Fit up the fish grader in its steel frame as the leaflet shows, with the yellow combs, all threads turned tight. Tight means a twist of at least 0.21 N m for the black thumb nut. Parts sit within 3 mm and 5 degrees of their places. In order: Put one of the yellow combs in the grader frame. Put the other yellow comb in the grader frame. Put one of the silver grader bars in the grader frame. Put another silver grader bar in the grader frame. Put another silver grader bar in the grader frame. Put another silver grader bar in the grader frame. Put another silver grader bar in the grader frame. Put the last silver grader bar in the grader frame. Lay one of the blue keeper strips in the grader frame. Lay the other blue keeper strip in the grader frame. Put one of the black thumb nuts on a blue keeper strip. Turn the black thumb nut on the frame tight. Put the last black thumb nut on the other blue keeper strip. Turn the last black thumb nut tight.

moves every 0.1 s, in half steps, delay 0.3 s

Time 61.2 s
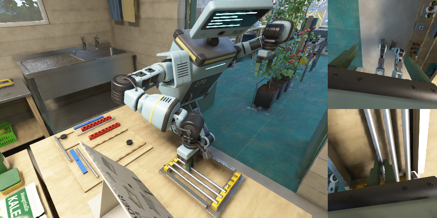C531 R521644369501600499429500430011e455572407 L632584481500600500419500441110e683543538

R500502500500500500510
R500502500500500500507
hold
hold
R500488500
R500470500
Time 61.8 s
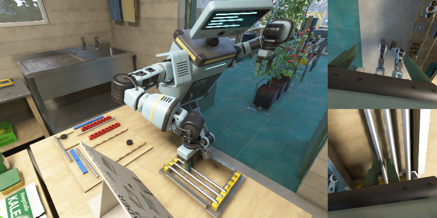C531 R521644369501600499429500430018e456571407 L632584481500600500419500441110e683543538

R498452500
R492438501
R469438507500500500508
R436450516
R409470523
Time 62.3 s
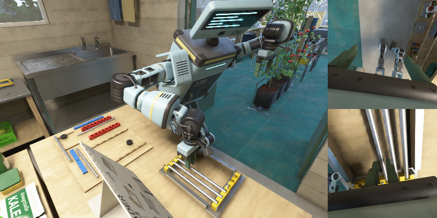C531 R521638369501600499429500430018e455570408 L632584481500600500419500441110e683543537

R393488528
R387498529
R387500529
R385500527e451542586
R385500525e462532581
